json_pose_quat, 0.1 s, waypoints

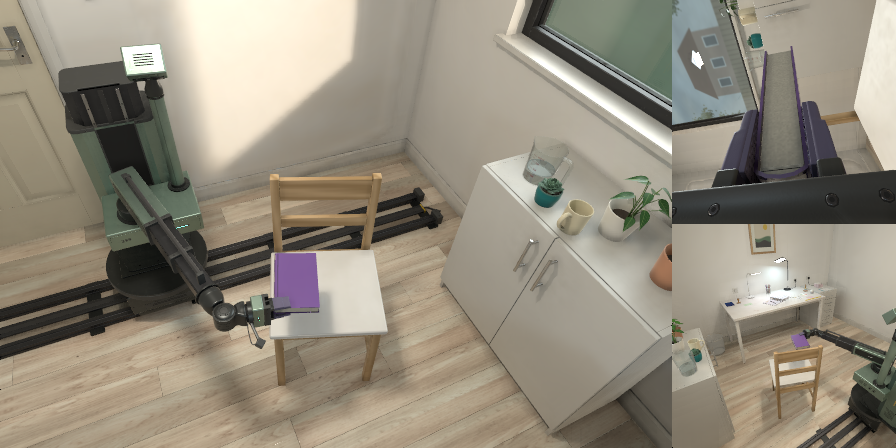R 739 370 683, 14 99 -4, 0 -4 -100, 31. Base. Camera 1471 149 1870, -61 31 -73, 40 92 6
{"arm": {"position": [0.739, 0.370, 0.683], "rotation": [0.693, -0.718, 0.050, -0.051], "gripper": 0.031}, "base": [0.000, 0.000, 0.000]}

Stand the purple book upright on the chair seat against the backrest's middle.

{"arm": {"position": [0.739, 0.370, 0.695], "rotation": [0.696, -0.715, 0.055, -0.046], "gripper": 0.000}}
